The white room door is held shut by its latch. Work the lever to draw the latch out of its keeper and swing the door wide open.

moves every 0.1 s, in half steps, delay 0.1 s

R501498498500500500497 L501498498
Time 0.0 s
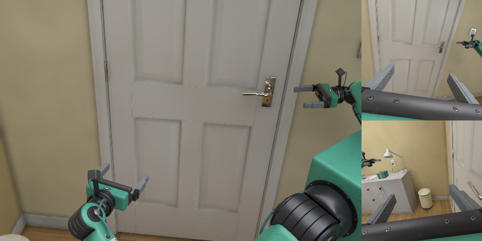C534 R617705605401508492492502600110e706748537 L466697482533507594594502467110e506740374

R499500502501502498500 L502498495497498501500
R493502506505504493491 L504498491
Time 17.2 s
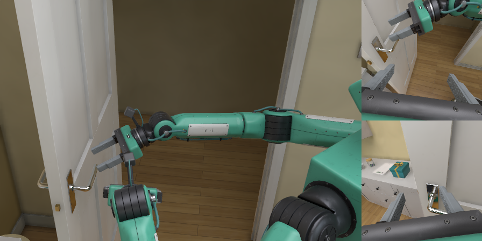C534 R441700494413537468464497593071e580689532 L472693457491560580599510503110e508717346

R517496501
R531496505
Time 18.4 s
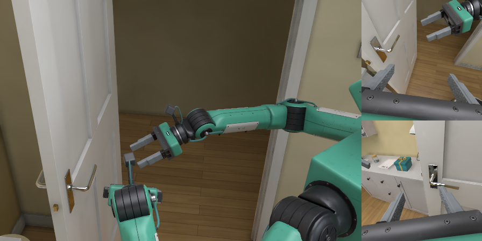C534 R470700499413537468464497593071e601695557 L473693457491560580599510503110e508717346

hold
hold
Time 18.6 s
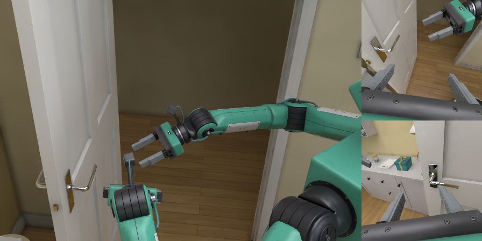C534 R471700499413537468464497593071e602695557 L472693457491560580599510503110e508717346

hold
hold
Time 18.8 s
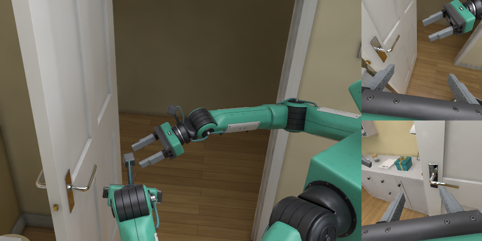C534 R471700499413537468464497593071e602695557 L472693457491560580599510503110e508717346

hold
hold
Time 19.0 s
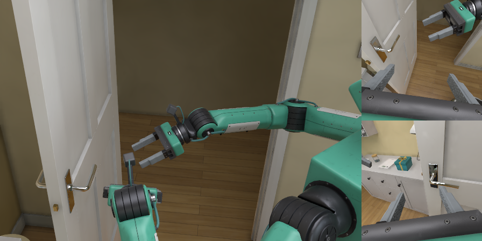C534 R471700499413537468464497593071e602695557 L473693457491560580599510503110e508717346

hold
hold
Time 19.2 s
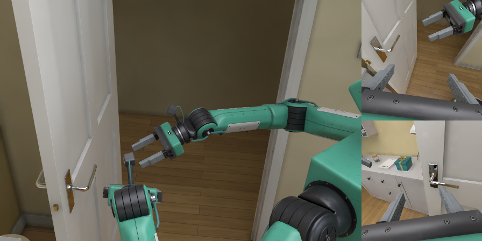C534 R471700499413537468464497593071e602695557 L473693457491560580599510503110e508717346

done
